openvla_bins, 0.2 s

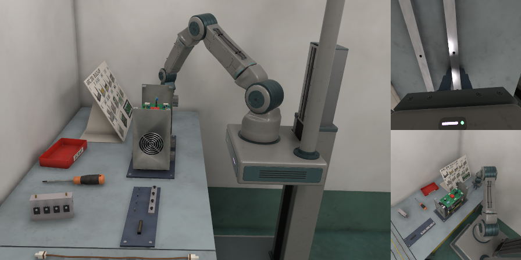R -145 -56 1777, -5 92 38, 100 4 6, 20. Base. Camera 639, 6 -92 -38

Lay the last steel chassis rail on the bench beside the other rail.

128 128 128 128 128 128 99 128 128 128
